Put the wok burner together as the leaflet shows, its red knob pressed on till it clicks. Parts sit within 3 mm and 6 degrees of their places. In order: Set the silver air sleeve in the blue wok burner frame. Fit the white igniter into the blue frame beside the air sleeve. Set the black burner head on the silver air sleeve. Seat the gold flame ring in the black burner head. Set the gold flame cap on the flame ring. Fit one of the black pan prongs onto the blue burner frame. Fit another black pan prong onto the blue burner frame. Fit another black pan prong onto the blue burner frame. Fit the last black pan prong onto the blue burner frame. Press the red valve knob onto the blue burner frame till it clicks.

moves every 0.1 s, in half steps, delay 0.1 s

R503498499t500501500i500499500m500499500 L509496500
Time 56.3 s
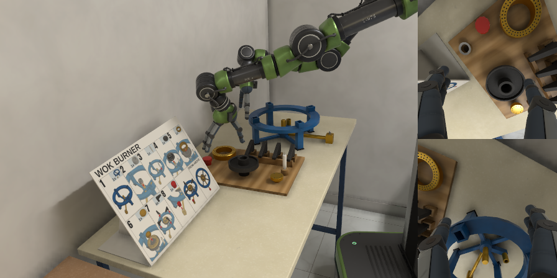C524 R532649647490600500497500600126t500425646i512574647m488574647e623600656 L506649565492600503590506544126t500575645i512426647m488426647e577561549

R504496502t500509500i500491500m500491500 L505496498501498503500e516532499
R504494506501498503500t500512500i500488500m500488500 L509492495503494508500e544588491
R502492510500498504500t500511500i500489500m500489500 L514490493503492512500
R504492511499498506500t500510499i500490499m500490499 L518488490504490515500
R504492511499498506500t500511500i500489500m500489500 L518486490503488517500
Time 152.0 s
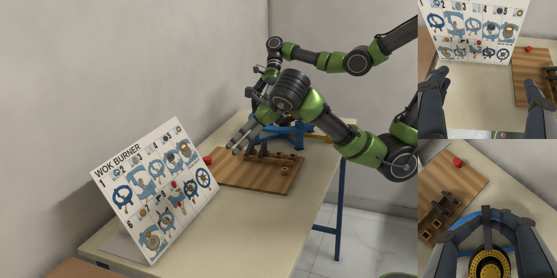C524 R544634633449585490470493595008t500485644i512511646m488510646e641594610 L520611492441574531547500589126t500575645i512426647m488426647e613622467

R503514497
R503514497
R503514497
R503512499
R503512499
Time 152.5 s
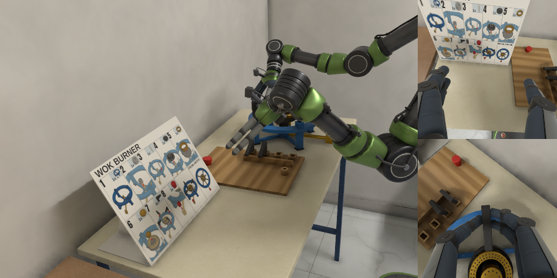C524 R544637633449585490469493595008t500485644i512511646m488510646e641595610 L520611492441574531547500589126t500575645i512426647m488426647e613622467

R503512499
R503514499
R503514499
R504514500
R504514500
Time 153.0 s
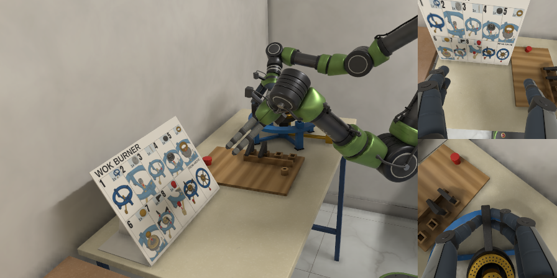C524 R544641633449585490470493595008t500485644i512511646m488510646e641595610 L520611492441574531547500589126t500575645i512426647m488426647e613622467

R504514500
R504514500
R503512499
R503508499
R503506499t500512495i500489495m500489495
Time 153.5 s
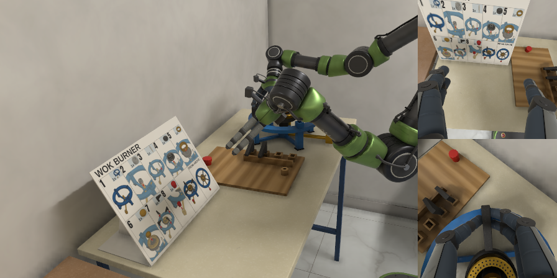C524 R544644633449585490469493595008t500485644i512511646m488510646e641595610 L520611492441574531547500589126t500575645i512426647m488426647e613623467

Rt500504499i500496499m500496499
Rt500499500i500501500m500501500
Rt500498500i500502500m500502500
Rt500497500i500503500m500503500
R503500499t500496500i500504500m500504500
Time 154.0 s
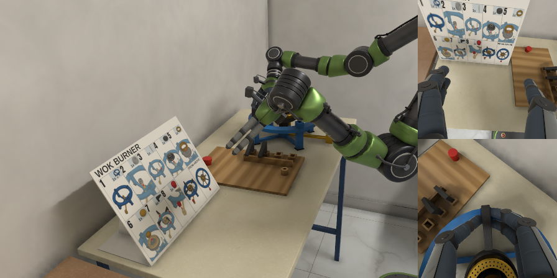C524 R544645633449585490470493595012t500483645i512513646m488512647e641595610 L520611492441574531547500589126t500575645i512426647m488426647e613622467

Rt500495500i500506500m500507500
Rt500498500
hold
hold
hold
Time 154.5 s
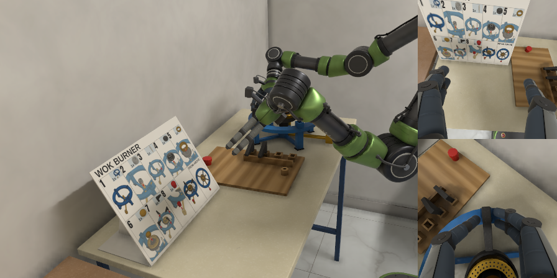C524 R544645633449585490469493595023t500479645i512520646m488520647e641595610 L520611492441574531547500589126t500575645i512426647m488426647e613622467

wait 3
R504498500
hold
hold
R508476502
R514452504500506500500
R536434518501524498500
R563432535501548494500
R594444554501572489500
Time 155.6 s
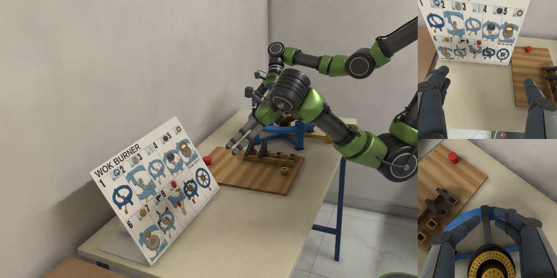C524 R546639634449586493475493596023t500479645i512520646m488520647e643597609 L520611492441574531547500589126t500575645i512426647m488426647e613622467

R616460569500590487500
R630478577496600485500
R637490580494606484500
R638500583491608485500
R636506582491610485500
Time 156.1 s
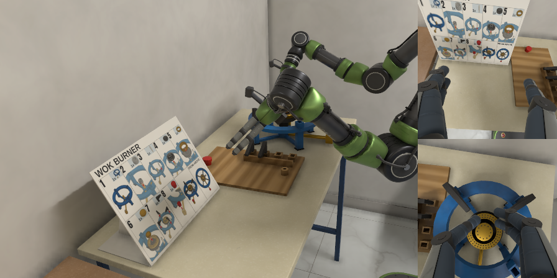C524 R568633648461590519532494595023t500479645i512520646m488520647e658612605 L520611492441574531547500589126t500575645i512426647m488426647e613622467

R635512584489610486500
R635516584488610488500
R636518587486608492500
R636518587485608493500
R635518588485608495500
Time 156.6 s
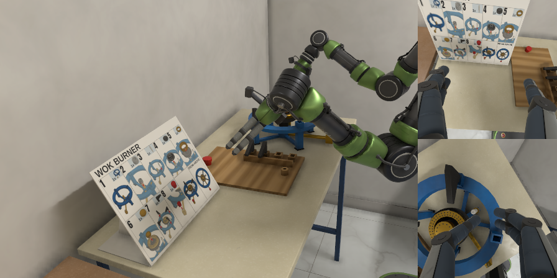C524 R594636665488594531586495552023t500479645i512520646m488520647e671619603 L520611492441574531547500589126t500575645i512426647m488426647e613622467

R635518588484608497500
R635518588484608497500
R633518585485604500500
R617516576487592500500
R597514562490576502500
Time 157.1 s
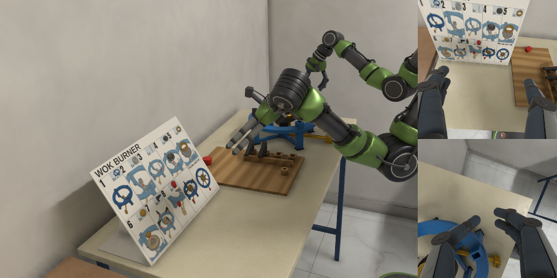C524 R619639681508597521599495485023t500479645i512520646m488520647e679621604 L520611492441574531547500589126t500575645i512426647m488426647e613622467

R565508541495550502500
R537504521497528501500
hold
hold
hold
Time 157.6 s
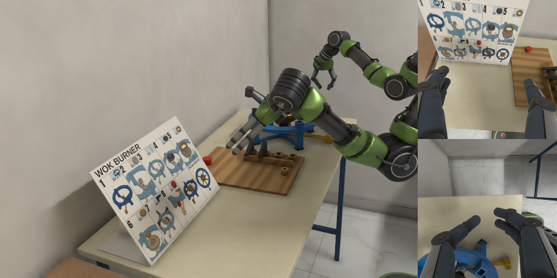C524 R630641688512598514591495459023t500479645i512520646m488520647e682621607 L520611492441574531547500589126t500575645i512426647m488426647e613622467

hold
hold
B501504500
B503511500
B505520500
B506529500
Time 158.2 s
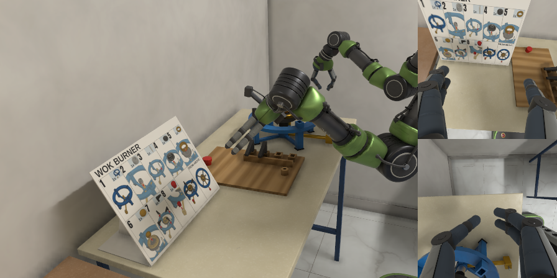C524 R629641686512598514591495459023t500479645i512520646m488520647e680621605 L519611491440574531547501589126t500575645i512426647m488426647e612622466

B508537500
B510544500
B512550500
B513556500
B514561499
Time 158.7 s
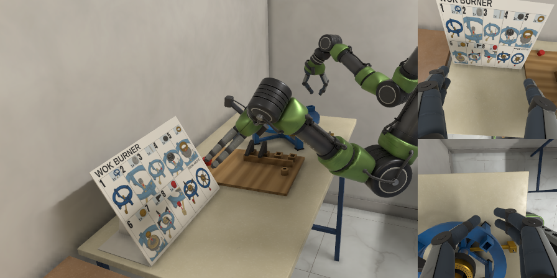C524 R614641669512598514591495459023t500479645i512520646m488520647e668621590 L504611474441574531546500589126t500575645i512426647m488426647e599622451

B515565499
B516569500
B517572500
B517573500
B517573500
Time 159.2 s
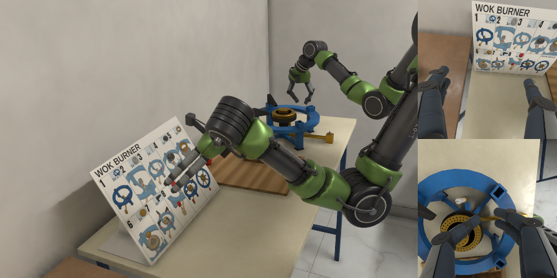C524 R591641643512598514591495458023t500479645i512520646m488520647e645621564 L481611447441574531547500588126t500575645i512426647m488426647e576622425

B516573500
B516571500
B516568500
B515564500
B514560499
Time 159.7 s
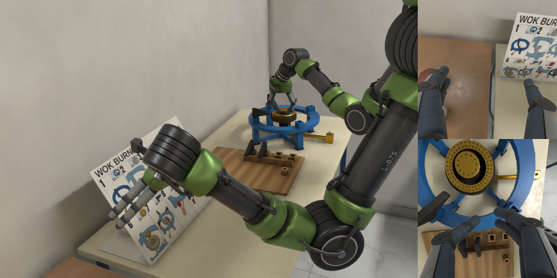C524 R566641614512598514591495458023t500479645i512520646m488520647e621621536 L456611419441574531547500588126t500575645i512426647m488426647e552622397

B513555500
B511549500
B509542500
B508534500
B507526500
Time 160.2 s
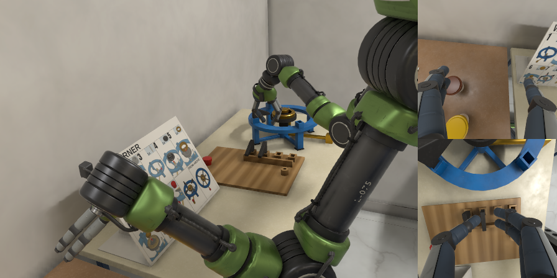C524 R549641594513598514591495458023t500479645i512520646m488520647e603621515 L439612399441574531547500588126t500575645i512426647m488426647e533622376

B504517500
B502509500
hold
hold
hold
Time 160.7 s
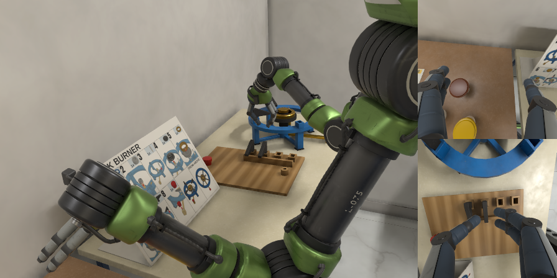C524 R545641590512598514591495458023t500479645i512520646m488520647e597621509 L435611395441574531547500588126t500575645i512426647m488426647e528622370

hold
hold
R499502497
R499524497
R499552497
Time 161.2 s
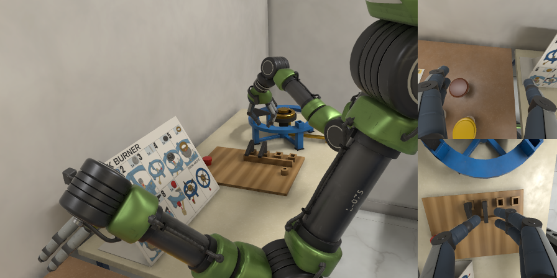C524 R545641590512598514591495458023t500479645i512520646m488520647e597621509 L435611395441574531547500588126t500575645i512426647m488426647e528622370

R499574497
R497580497
R497562497499500502500
hold
hold
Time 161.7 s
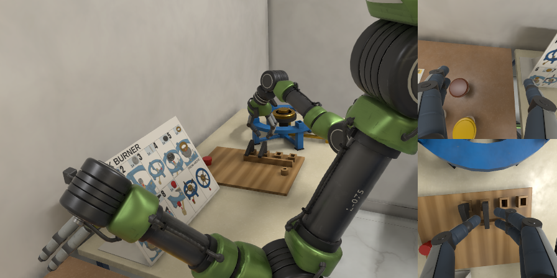C524 R544654589512598514591494458023t500479645i512520646m488520647e599623505 L435611395441574531547500588126t500575645i512426647m488426647e528622369

hold
hold
hold
R504520502
R505542502500502500500
R505556502
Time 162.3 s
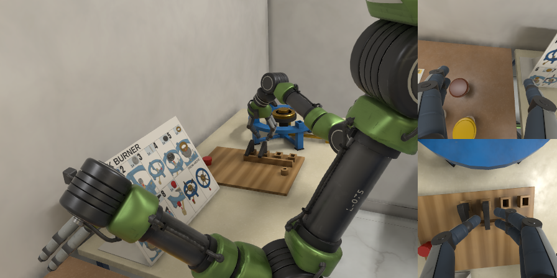C524 R544655589512598514591495458023t500479645i512520646m488520647e599624505 L435611395441574531547500588126t500575645i512426647m488426647e528622369

R504556502
R502546501
R503536499
hold
hold
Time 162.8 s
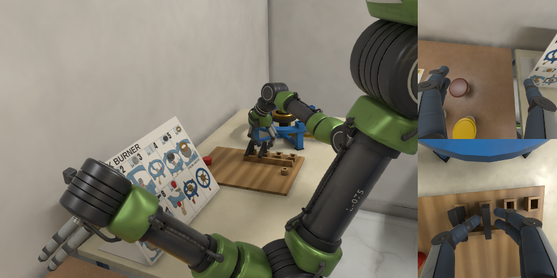C524 R545665590512598513590495458023t500479645i512520646m488520647e600624503 L435611395441574531547500588126t500575645i512426647m488426647e528622369

hold
Rt500503501i500497501m500495500
Ri500496501
Rt500504500i500495500m500495500
Rt500505500i500494500m500494500
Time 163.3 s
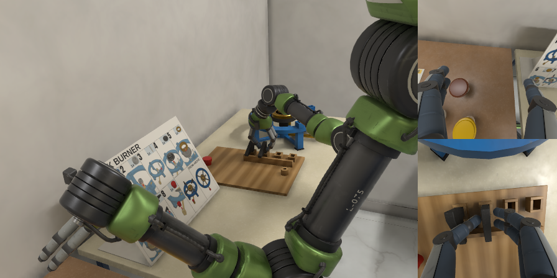C524 R545666590512598514590495458019t500481646i512518647m488517647e600624503 L435611395441574531547500588126t500575645i512426647m488426647e528622369

Rt500505500i500494500m500494500
Rt500500499i500494500m500494500
Rt500502499i500498499m500498499
Rt500509496i500494497m500494497
Rt500517493i500490495m500490495
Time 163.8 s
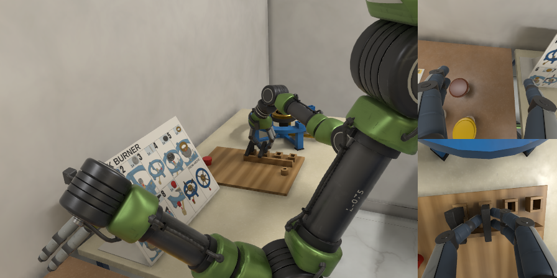C524 R545666590512598514590495458011t500483646i512512647m488511647e600624503 L435611395441574531547500588126t500575645i512426647m488426647e528622369

Rt500521491i500486494m500486494
Ri500486494m500486494
R501498498t500518492
hold
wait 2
R501478498
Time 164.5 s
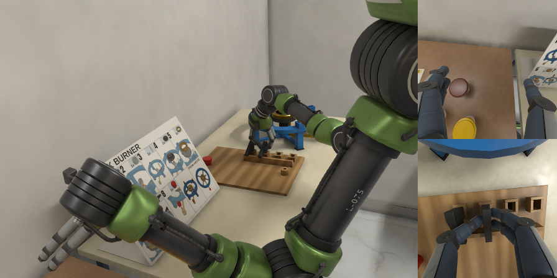C524 R545666590512598514590495458008t500486645i512512647m488511647e600624503 L435611395441574531547500588126t500575645i512426647m488426647e528622369

R503458499
R504432502
R508414506500502500500
R523394522500508500500
R541384541500516500500
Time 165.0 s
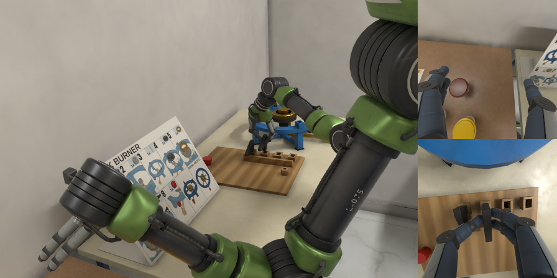C524 R545657590512598514590495457008t500486645i512512647m488511647e600624504 L435611395441574531547500588126t500575645i512426647m488426647e528622369

R562388566500526500500
R582402584498532499500
R597422600498538499500
R605442607498540499500
R609458614498544499500
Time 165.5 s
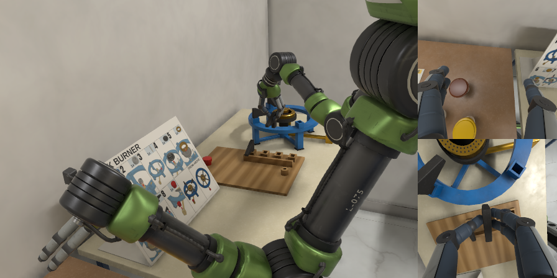C524 R558639604514598511581495442008t500486645i512512647m488511647e599619515 L435611395441574531547500588126t500575645i512426647m488426647e528622369

R612470615499544497500
R613478618501546498500
R615484619501546498500
R615488619500546500500
R616490617500546500500
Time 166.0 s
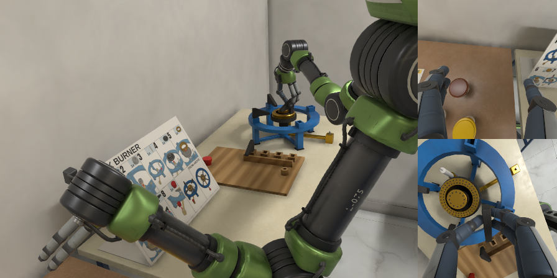C524 R578635626517598505561493421008t500486645i512512647m488511647e602610530 L435611395441574531547500588126t500575645i512426647m488426647e528622369

R614494616500544500500
R609498612501542498500
R595506596503538499500
R575512576503530499500
R548510548502520501500m500485493
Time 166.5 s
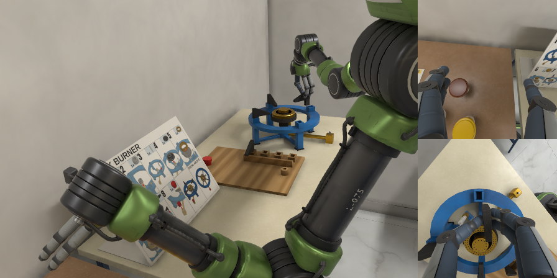C524 R600635649518598498535492407008t500486645i512512647m488511647e609592548 L435611395441574531547500588126t500575645i512426647m488426647e528622369

hold
hold
hold
hold
R502496496
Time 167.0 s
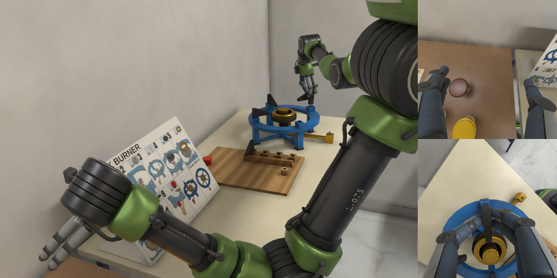C524 R603637652518598498531492405008t500486645i512512647m488511647e610588551 L435611395441574531547500588126t500575645i512426647m488426647e528622369

hold
hold
hold
R501494494
hold
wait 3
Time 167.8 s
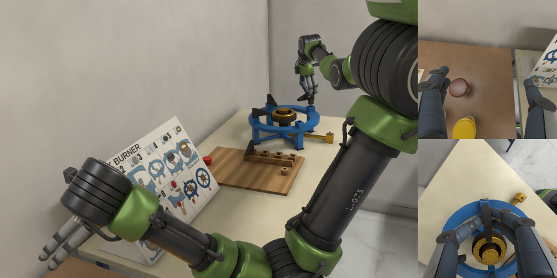C524 R603637652518598498531493405008t500486645i512512647m488511647e610589551 L435611395441574531547500588126t500575645i512426647m488426647e528622369

R500498496
R499502497
R497506497
R497510497500498500500
R500510496
R500512496
R502512496
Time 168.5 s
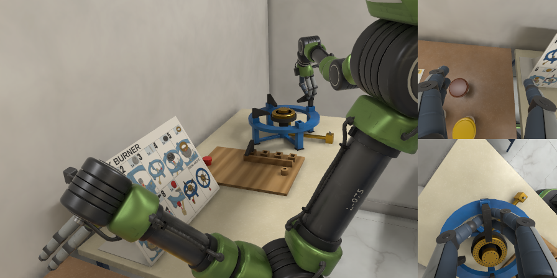C524 R603638652518598498531492405008t500486645i512512647m488511647e610589550 L435611395441574531547500588126t500575645i512426647m488426647e528622369

R502512496
R502512496
R502512496
R502512496
R500512496
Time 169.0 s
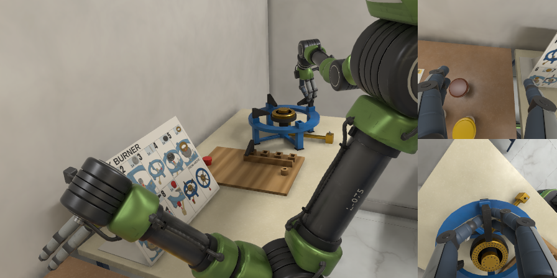C524 R603642652518598498532492405008t500486645i512512647m488511647e610590550 L435611395441574531547500588126t500575645i512426647m488426647e528622369

R500512496
R500508496
R501506498t500514494i500487494m500487494
R501502498t500506498i500495498m500494498
Rt500499500i500501500m500501500
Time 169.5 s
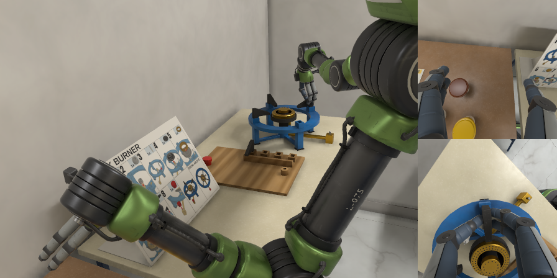C524 R603644652518598498532492405008t500486645i512512647m488511647e610590550 L435611395441574531547500588126t500575645i512426647m488426647e528622369

Rt500498500i500502500m500502500
Rt500497500i500503500m500503500
R502500496t500497500i500504500m500504500
Rt500494500i500506500m500507500
Rt500497500
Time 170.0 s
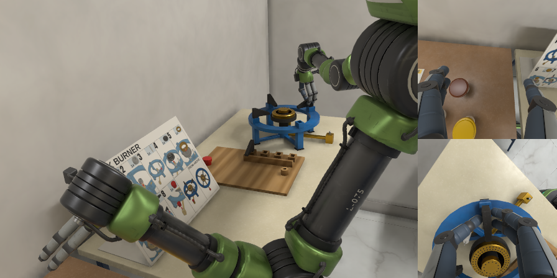C524 R603645652518598498532492405015t500482645i512515647m488515647e610589550 L435611395441574531547500588126t500575645i512426647m488426647e528622369

hold
hold
hold
hold
R500476496
R495456491499498502500
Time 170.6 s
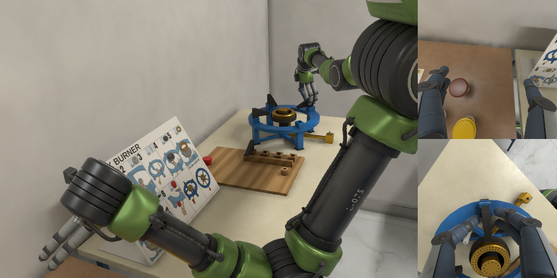C524 R603645652518598498532492405024t500479645i512520647m488520647e610590550 L435611395441574531547500588126t500575645i512426647m488426647e528622369

R479440479500494504500
R459442464499486506500
R432458442498478510500
R410476423494470513500
R395496412493464516500
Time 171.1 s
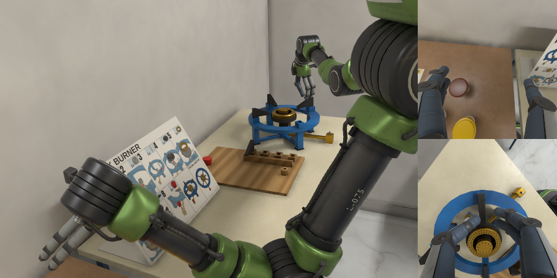C524 R596636647514599499539493408024t500479645i512520647m488520647e609593548 L435611395441574531547500588126t500575645i512426647m488426647e528622369

R389512407491462516500
R387522406491462516500
R387530406491462516500
R387536406489462515500
R387540406489462515500
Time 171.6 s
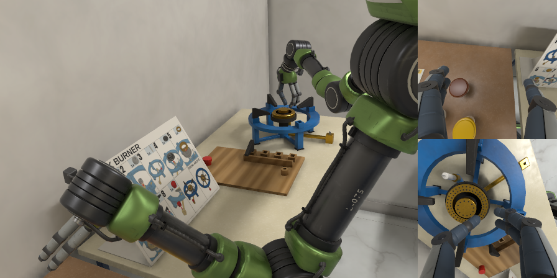C524 R575639630505600496560494420024t500479645i512520647m488520647e604603538 L435611395441574531547500588126t500575645i512426647m488426647e528622369

R389542407487462514500
R388542409487462514500
R388542409487462514500
R388542409487464514500
R390542410486464511500
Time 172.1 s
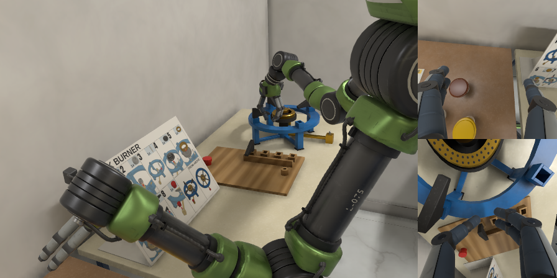C524 R551648611498599488580494440024t500479645i512520647m488520647e598610529 L435611395441574531547500588126t500575645i512426647m488426647e528622370

R394540414486466511500
R407536424487468509500
R425530437490474508500
R451518458
hold
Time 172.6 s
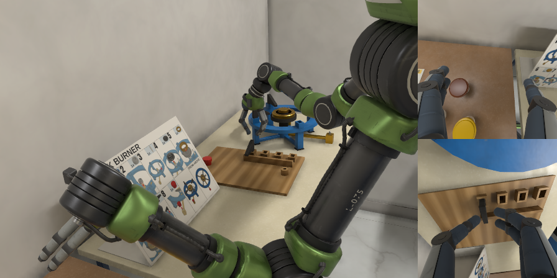C524 R535654598496598480590495456024t500479645i512520647m488520647e593610526 L435611395441574531547500588126t500575645i512426647m488426647e528622369

hold
hold
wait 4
R502498501
hold
hold
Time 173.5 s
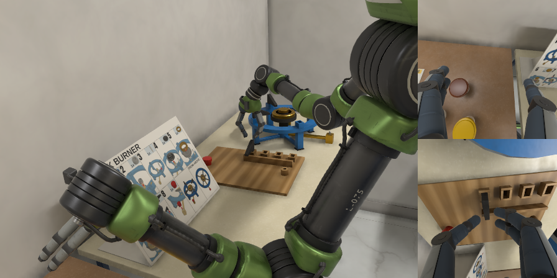C524 R532655596496598479591495458024t500479645i512520647m488520647e592610525 L435611395441574531547500588126t500575645i512426647m488426647e528622369

R502500501
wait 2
R501498498
R501502498
R503518499
R504540500498500499500
R504552500
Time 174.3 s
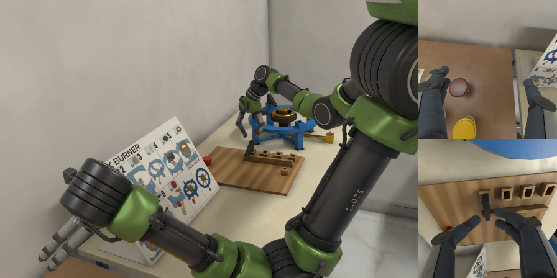C524 R532656597496598479591495458024t500479645i512520647m488520647e592610525 L435611395441574531547500588126t500575645i512426647m488426647e528622369

R503554499
R503544499
R501534498
R502520496
hold
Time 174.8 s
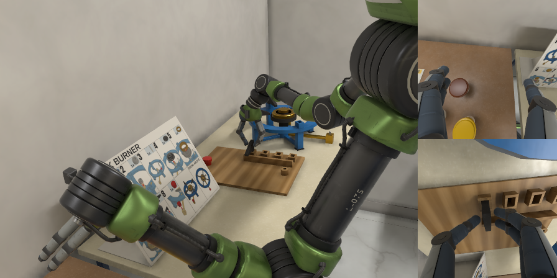C524 R533665597496597478591494458024t500479645i512520647m488520647e592610525 L435611395441574531547500588126t500575645i512426647m488426647e528622369

hold
Rt500503501i500495500m500495500
Rt500504501
Rt500504500i500495500m500495500
Rt500506500i500495500m500494500
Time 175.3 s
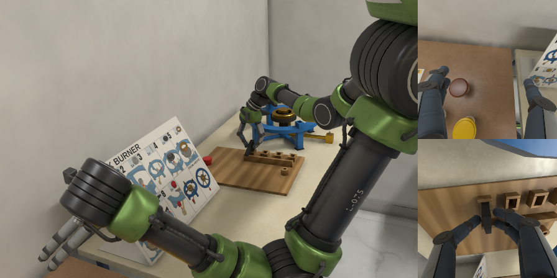C524 R533667597496598478591494458019t500481646i512517647m488517647e592610525 L435611395441574531547500588126t500575645i512426647m488426647e528622369

R503498499t500506500i500495500m500494500
Rt500503500i500495500m500494500
Rt500504498i500497499m500497499
Rt500511495i500492496m500492496
Rt500518491i500487494m500487494
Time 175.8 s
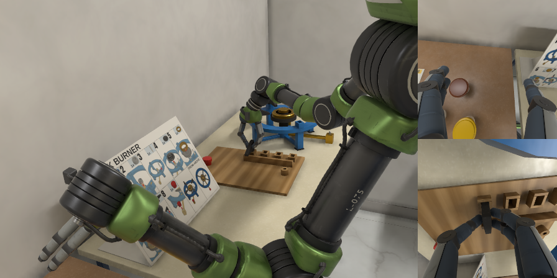C524 R533667597496598478591494458010t500485646i512512647m488512647e592610525 L435611395441574531547500588126t500575645i512426647m488426647e528622369

Rt500520490i500485493m500485493
hold
hold
R501478498t500518492
R501458498
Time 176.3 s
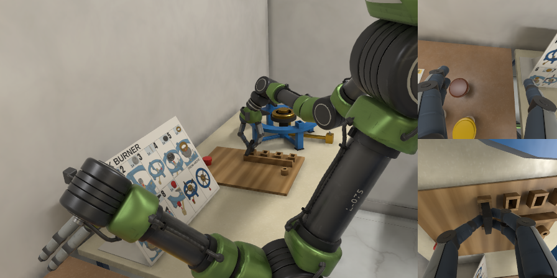C524 R533667597496598478591494458008t500487645i512512647m488512647e592610525 L435611395441574531547500588126t500575645i512426647m488426647e528622369

R503434499502496501500
R506418501502486501500
R518408504500462500500
R530404507500434500500
R539414511498412499500
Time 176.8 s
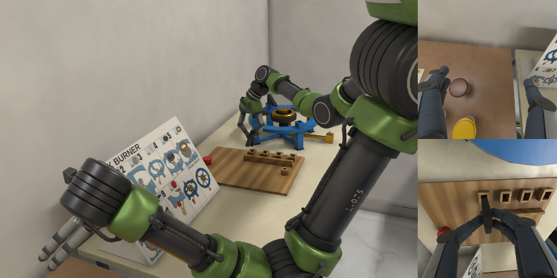C524 R534655597498598479594495467008t500487645i512512646m488512647e592610526 L435611395441574531547500588126t500575645i512426647m488426647e528622369

R545428512498398499500
R549444514498390499500
R550456512504390502500
R552462511523402506500
R554468507547418517500
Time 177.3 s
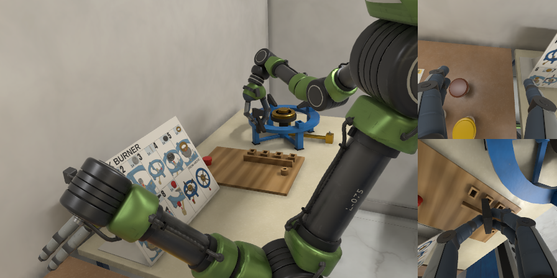C524 R543643600512598483595494532008t500487645i512512646m488512647e590599537 L435611395441574531547500588126t500575645i512426647m488426647e528622369

R556472503568430520500
R555478499579434519500
R551480499584434510500
R548484500582430498500
R544488500577426485500
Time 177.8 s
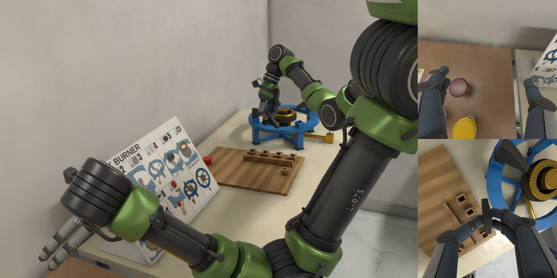C524 R552639602500595530572479567008t500487645i512512646m488512647e597612525 L435611395441574531547500588126t500575645i512426647m488426647e528622369

R539490500574422472500
R535492501567420460500
R532492502558420450500
R530494501552420440500
R530494503545420435500
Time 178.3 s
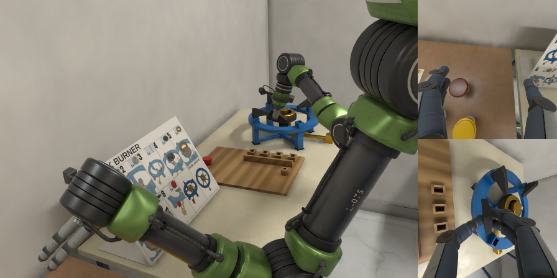C524 R559638604491574567526437573008t500487645i512512647m488512647e602622510 L435611395441574531547500588126t500575645i512426647m488426647e528622369

R530496503536420431500
R529494504527420427500
R531494505516422422500
R531492505511422419500
R532492508501424417500
